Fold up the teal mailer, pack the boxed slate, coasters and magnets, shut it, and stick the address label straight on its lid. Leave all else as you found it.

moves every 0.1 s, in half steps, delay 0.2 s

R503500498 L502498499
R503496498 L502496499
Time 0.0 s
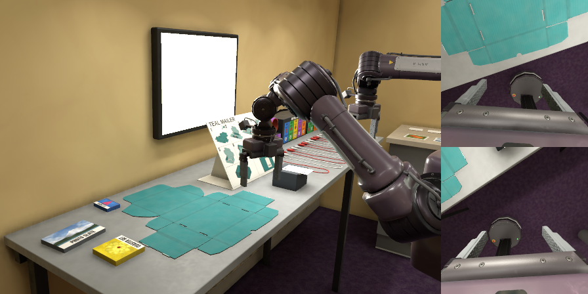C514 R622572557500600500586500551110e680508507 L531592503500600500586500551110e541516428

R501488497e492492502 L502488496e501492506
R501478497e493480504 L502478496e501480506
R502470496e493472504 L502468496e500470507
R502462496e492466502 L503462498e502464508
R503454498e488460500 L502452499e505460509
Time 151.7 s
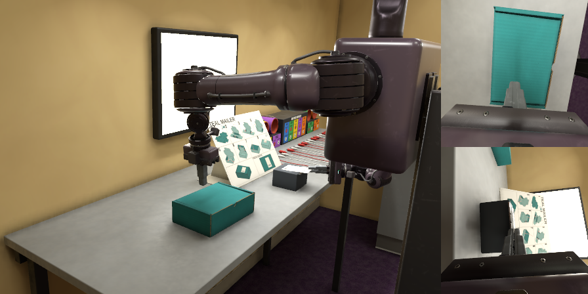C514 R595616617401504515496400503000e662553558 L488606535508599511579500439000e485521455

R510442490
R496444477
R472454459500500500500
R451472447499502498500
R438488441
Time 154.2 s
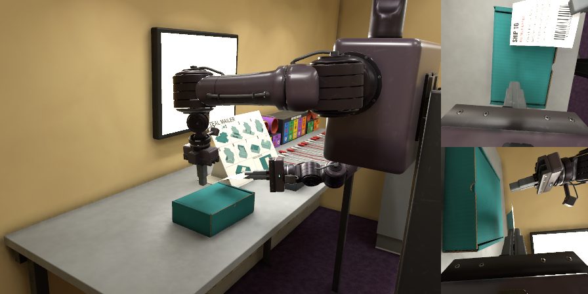C514 R521602549403511521490401508000e655560557 L488606535508599511579500439000e485521455

R468528468
R487536485
R499542494
R503544498
R502530499
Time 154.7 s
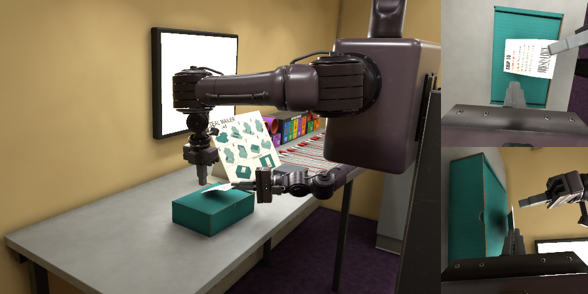C514 R511609540403512521489401508000e645572550 L488606535508599511579500439000e485521455

R502510499
hold
hold
R498500504 L509510516495500503500e522494538
R495502507 L515522535491500505500e543488570
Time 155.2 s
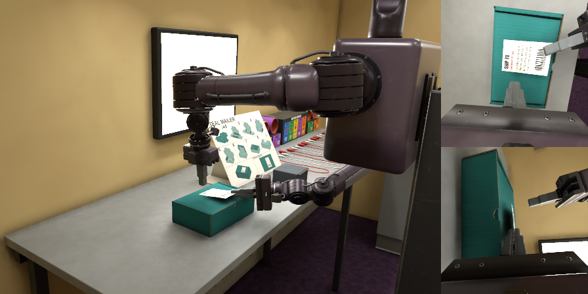C514 R512614540403512521490401508000e644574548 L488606535508599511579500439000e485521455

L518526543491500508500e554490578
L517526541492500509500e559496575
R503500498 L516524539492500509500e571508572
L514522533492500507500e579518573
L511522519
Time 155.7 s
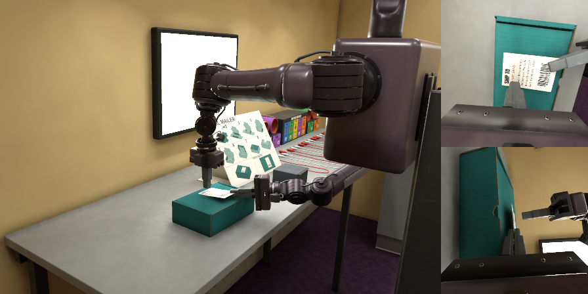C514 R511615542403512521489401508000e643574548 L492612545502600503579500438000e496519470

L506520506499500503500
L500518496
R498498497500500500510 L499516494
R499498498500500500508
hold
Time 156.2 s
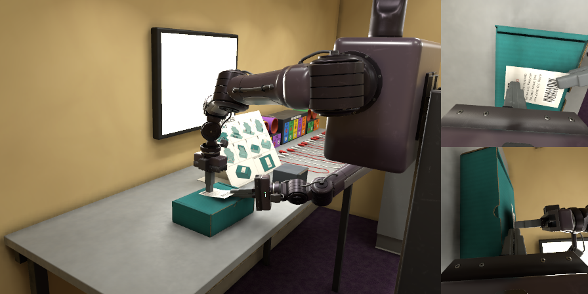C514 R511615542403512521489401508000e643574548 L493618549500600500579500438000e508523481

R501500497
R502500496
R515500487
R530498476 L502502496
R544490480 L508490491
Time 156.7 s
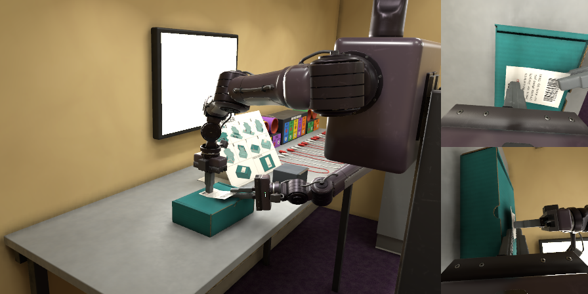C514 R512615541403512521489401508006e643574548 L493618549500600500579500438000e508524481

R555482491502500499512 L516476484
R561466514 L529478474
R565456532500500500532 L538490466e467488475
R564452547 L531506473e483494487
R559452554501500502540 L514516485e498506497
